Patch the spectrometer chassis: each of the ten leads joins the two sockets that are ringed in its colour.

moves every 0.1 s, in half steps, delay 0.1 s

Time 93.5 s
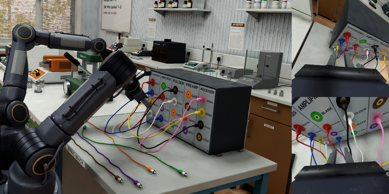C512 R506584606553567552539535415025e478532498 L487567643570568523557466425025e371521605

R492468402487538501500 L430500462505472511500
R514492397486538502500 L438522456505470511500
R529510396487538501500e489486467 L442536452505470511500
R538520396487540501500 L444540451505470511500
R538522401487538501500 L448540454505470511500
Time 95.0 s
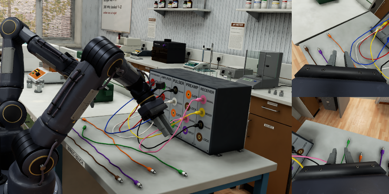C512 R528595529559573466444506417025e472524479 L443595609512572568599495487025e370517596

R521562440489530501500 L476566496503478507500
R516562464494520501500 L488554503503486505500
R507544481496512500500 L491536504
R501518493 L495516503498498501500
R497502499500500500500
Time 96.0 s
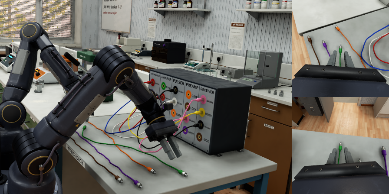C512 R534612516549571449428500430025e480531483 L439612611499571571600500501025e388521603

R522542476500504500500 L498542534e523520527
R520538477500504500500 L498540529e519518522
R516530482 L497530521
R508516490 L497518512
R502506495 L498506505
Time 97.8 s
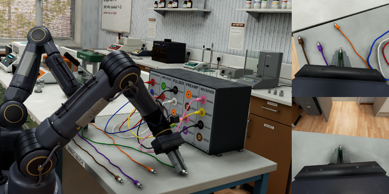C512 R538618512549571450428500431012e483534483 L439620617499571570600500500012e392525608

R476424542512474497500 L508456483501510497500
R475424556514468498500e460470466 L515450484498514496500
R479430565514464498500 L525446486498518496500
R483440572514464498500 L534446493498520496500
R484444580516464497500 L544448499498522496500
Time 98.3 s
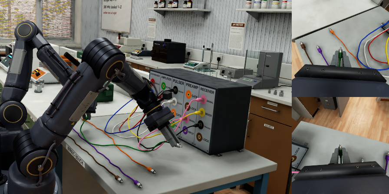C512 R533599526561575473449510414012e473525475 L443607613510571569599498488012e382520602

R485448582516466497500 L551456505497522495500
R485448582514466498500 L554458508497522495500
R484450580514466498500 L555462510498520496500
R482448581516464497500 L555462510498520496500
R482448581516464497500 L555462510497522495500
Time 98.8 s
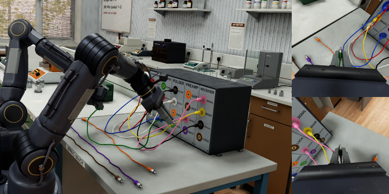C512 R529585548566575504479524405012e468523473 L458596615525572564595494469012e376519600

R482448579514466498500 L555462510497522495500
R482448581514466498500 L555462510498520496500
R482450581514464498500 L555462510498520496500
R484452580516464497500e521512508 L553462509499520494500
R485454582517466499500 L553462509499520494500
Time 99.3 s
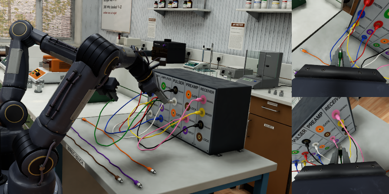C512 R524572571561571535511536408012e469523474 L473586618540573556587490451012e377519601

R493458580515468500500 L554462508498522496500
R500464581514466498500 L556462507498522496500
R517476574514468498500 L554462508497520495500e519514522
R531488563513474499500 L554460508497520495500
R539504546510480498500 L554462508498522496500
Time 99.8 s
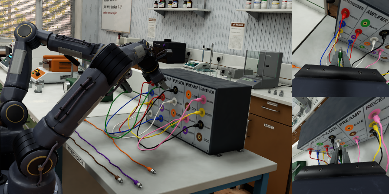C512 R526563592547564560537547420012e478529480 L488576621553572546575486436012e380521605

R541520532507486497500 L554460508498522496500
R531542519 L552462507497520495500
R518562511502498499500 L552466507497520495500
R507582506 L550476508498518496500
R501598502 L548482509500516496500
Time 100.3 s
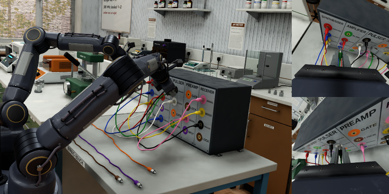C512 R534574599542561567545550426012e486537484 L503566623563571533561482423012e387526611

R496600502e518518509 L544494508500514496500
R494598505 L539502508498512496500
R487590519 L536512507499508498500
R479580532 L532516507499506498500
R478562532 L526516508
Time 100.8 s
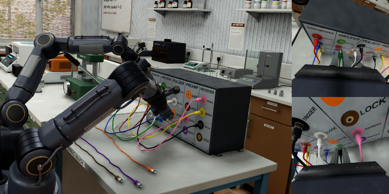C512 R532602604542561567545550426012e490542492 L516568626568570525551480417012e398533616

R485542525 L519514507
R495524518 L515508504
R507506510 L511502504
L506498504
R502496499
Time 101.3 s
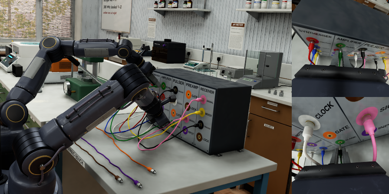C512 R531609608542561567545550426012e490544498 L520570628568569524551479417012e401535617

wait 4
L497498499
L496498500
hold
hold
hold
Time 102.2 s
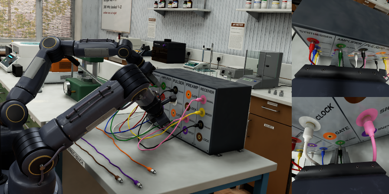C512 R531609608542561567545550426012e490544498 L519570628568569524551479417012e401535617

R502500499 L499500498
R504500500 L500500500
R508500503 L503500503
R511500506 L510500507
R515500508 L515500508
R518498509 L517500512
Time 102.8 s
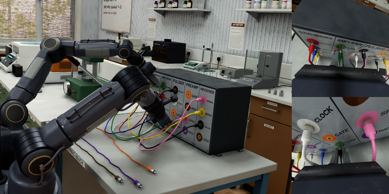C512 R533609609542561567545550426012e491546498 L521570629568569524551479416012e403536618

R523498511 L522500514
R529500515 L525500517
L523500516
L517500512
R511498504502500499500 L508500507e496504506
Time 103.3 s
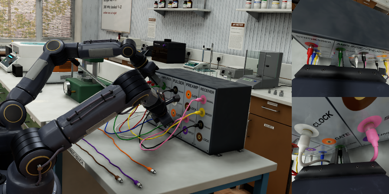C512 R535609610542562567545550426012e493549500 L523570630567571524551480417012e407538618

R502498499 L498500501
hold
R502498499 L498498501
hold
hold
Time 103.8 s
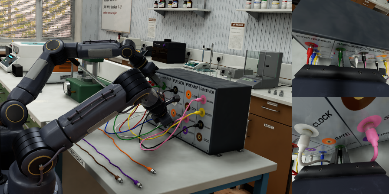C512 R535609610542561567545550426012e493548499 L523570630568570524551479416012e405538619

R499498498 L497498499
R496498495 L495498498
L492498497
hold
hold
L497496497500500500500
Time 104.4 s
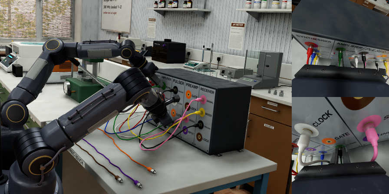C512 R535609610542561567545550426012e492547499 L523570630568569524551479416012e404537618

hold
hold
hold
L497498497
hold
hold
hold
R495498494498500501513 L497498497500500500513
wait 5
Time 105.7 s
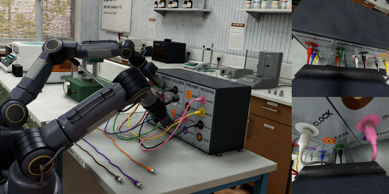C512 R535609610542561567545550426025e492546499 L522570630568569524551479416025e404537618

R498500501
R490488489 L489490494
R479470470 L471476489501498502500
R467450449 L449466486501492502500
R458440433 L432464483501482502500
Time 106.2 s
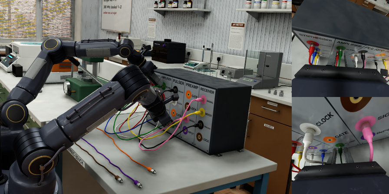C512 R532605606542561567545550426025e489541493 L519567629568569525552479417025e399533617

R454434424500502500500 L424478483502474504500
R453432423498506501500 L421494482503470505500
R457438425494514501500 L421512486503470505500
R458444425488526503500 L422524488501470506500
R462456423486532504500 L422530490501468506500
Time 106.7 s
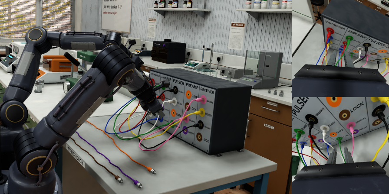C512 R521588586547563562539548421025e474526476 L498565625557571542571483432025e386523608

R467468419486536502500 L422532488501468506500
R471486414484536503500 L425530486503470505500
R473498409484536503500 L423530487503468505500
R477510407484536503500 L423530485502468504500
R477516407486536502500 L421530486500468504500
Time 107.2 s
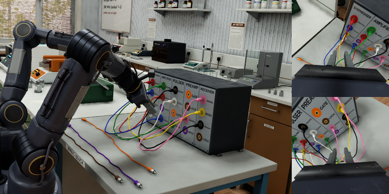C512 R512583563561571535510537408025e460519468 L478574621539572557589487455025e378519601

R476518405486538502500 L421532486501470506500
R477518407484536503500 L424530484501470506500
R477518407484536503500 L421532486501468506500
R475518408484536503500 L421530486503468505500
R472516407484536503500 L422530483503468505500
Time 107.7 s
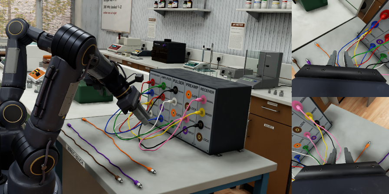C512 R507588541566575507481526405025e454517464 L459582618520573565598491480025e374518598

R474516406486538502500 L422530483501468506500
R474516406486538502500 L422530483501468506500
R473516409486536504500 L422532483500470504500
R471520410485536505500 L425536486502470504500
R471524410484536503500 L427542490503468505500
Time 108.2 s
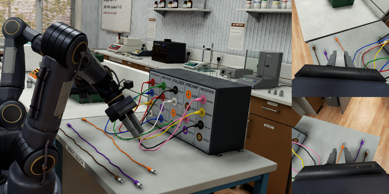C512 R500592516561575476450513414025e449516460 L438590614497572569600496508025e372517596

R479536417486534502500 L440552495501470506500e527508520
R486552427486534502500 L452562500500472504500
R493560446487530501500 L466562507500476504500
R499558465490522502500 L482552508501486502500
R501542482e541512521 L492532506501494502500
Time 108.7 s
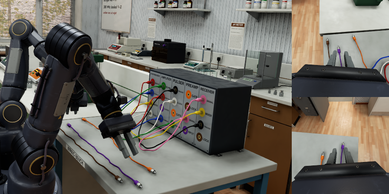C512 R496605495547571448424501434025e456518465 L423606614475571566594500535025e381520602

R499518494498504501500e520508506 L496512500
Re505502502
hold
hold
R504510494 L496510506500498500500
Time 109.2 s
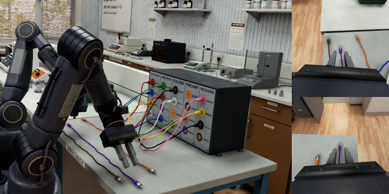C512 R496609494544571445422500437025e459518466 L423609614474570566593500537025e382520603

R512526483 L491526519
R518538476 L488538527499496498500
R521542475 L485544529
R518538476 L486538526500496500500
R513528481 L490528520
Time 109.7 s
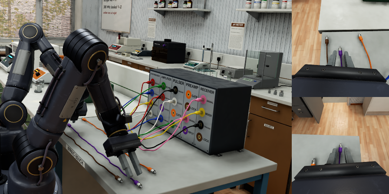C512 R500617490544571445422499437025e463520467 L421617620473571565592500539025e385522606

R506516489 L493516510
hold
L497500499
hold
R499500498500500500475 L497500499500500500475
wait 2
